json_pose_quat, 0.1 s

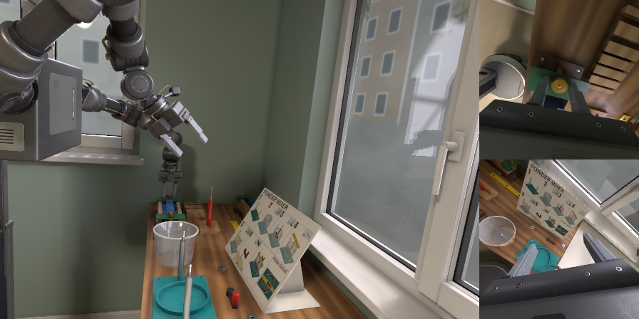R 511 -157 463, 69 16 -70, 65 -58 50, 90. L 441 539 112, 0 0 -100, 99 15 0, 39. Base. Camera 488 -1034 580, 18 97 -16, 98 -17 10
{"right": {"position": [0.511, -0.157, 0.463], "rotation": [0.103, 0.808, 0.447, 0.370], "gripper": 0.090}, "left": {"position": [0.441, 0.539, 0.112], "rotation": [0.000, 0.650, 0.760, -0.001], "gripper": 0.039}, "base": [0.000, 0.000, 0.000]}

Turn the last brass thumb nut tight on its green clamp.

{"left": {"position": [0.442, 0.539, 0.112], "rotation": [0.001, 0.455, 0.891, -0.001]}}
